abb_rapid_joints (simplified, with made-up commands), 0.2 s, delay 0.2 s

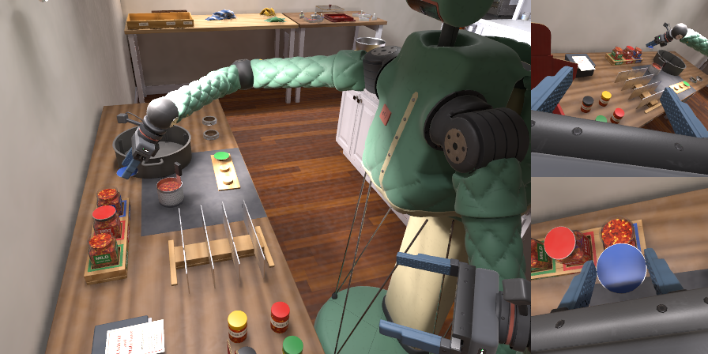R joints 75 41 -77 103 -131 72 56, 905 -139 177, 61 8 -79, 13 -99 0, 60. L joints -5 29 65 136 -75 89 -15, 415 547 358, 79 -59 -18, -57 -81 14, 110. Torso joints 716. Base. Camera 671 856 784, -16 -82 -56, -98 17 2
T_ROB_R: MoveAbsJ [74.9,40.9,-77.4,102.5,-131.5,72.0,55.7], v10, fine, tool0;
T_ROB_R: g_MoveTo 60.4;
T_ROB_L: MoveAbsJ [-5.4,29.1,64.9,136.0,-74.8,88.7,-14.7], v10, fine, tool0;
T_ROB_L: g_MoveTo 110.0;
Set_torso [715.8];
Set_base [0.0,0.0,0.0];

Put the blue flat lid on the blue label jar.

T_ROB_R: MoveAbsJ [72.9,39.0,-78.4,98.9,-134.1,69.2,56.1], v80, fine, tool0;
T_ROB_R: g_MoveTo 56.6;
T_ROB_L: MoveAbsJ [-5.4,29.1,65.0,136.1,-74.8,88.8,-14.8], v10, fine, tool0;
Set_base [0.0,0.1,0.0];
